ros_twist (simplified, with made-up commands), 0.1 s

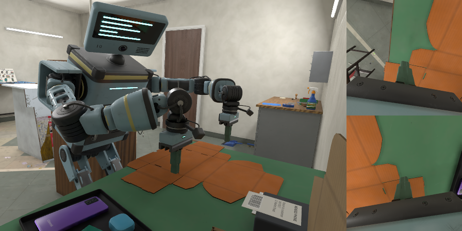R 610 -197 69, 0 0 -100, 2 -100 0, 0. L 606 220 67, 0 0 -100, 1 -100 0, 0. Base. Camera 962 -710 358, -57 80 -20, 81 59 4

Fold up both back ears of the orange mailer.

right_twist: {linear: {x: 0.000, y: 0.002, z: -0.081}, angular: {x: 0.00, y: 0.00, z: 0.00}}
right_gripper: {position: 0.000}
left_twist: {linear: {x: 0.003, y: -0.013, z: -0.083}, angular: {x: 0.00, y: 0.00, z: 0.00}}
left_gripper: {position: 0.000}
cmd_vel: {linear: {x: 0.000, y: 0.000}, angular: {z: 0.00}}
